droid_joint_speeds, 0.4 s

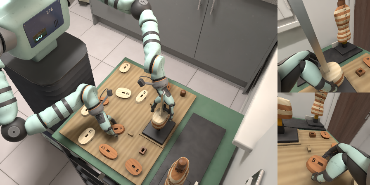R joints 43 34 -58 109 37 -109 160, 503 -107 24, 33 31 -89, 69 -73 0, 31, tips 13 8 105, 13 67 106, 5 36 62. L joints 79 33 -69 70 70 -51 85, 657 5 136, 0 -45 -89, -100 0 0, 44, tips 13 0 105, 13 -77 105, 5 -36 59. Torso joints 227. Base. Camera 856 -448 983, -32 48 -82, 83 55 -1

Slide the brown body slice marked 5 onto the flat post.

[0.00, 0.00, 0.01, 0.01, 0.01, -0.01, 0.00, 0.85, 0.003, 0.043, -0.006, 0.005, -0.044, -0.009, 0.000, 0.000, -0.008, 0.00, 0.01, 0.00, 0.01, 0.00, 0.00, 0.00, 0.45, 0.000, 0.000, 0.000, 0.000, 0.000, 0.000, 0.000, 0.000, 0.005, 0.000, 0.000, 0.000, 0.000]
